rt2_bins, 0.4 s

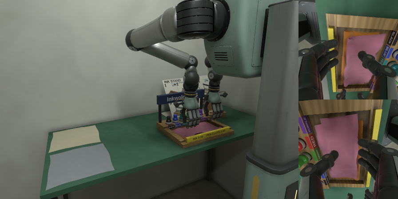R 335 -108 108, 7 1 -100, -100 -1 -7, 40, tips 0 -30 145, 23 28 147, 0 28 147, -23 28 146. L 311 67 109, 7 0 -100, 100 -1 7, 40, tips 0 30 145, 23 -28 146, 0 -28 146, -23 -28 146. Base. Camera -446 628 490, 88 -40 -26, -42 -91 -3

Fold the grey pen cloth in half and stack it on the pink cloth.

0 128 129 128 128 128 128 173 128 128 128 128 128 128 128 128 128 128 128 128 128 129 128 128 128 128 173 128 128 128 128 128 128 128 128 128 128 128 128 127 181 128
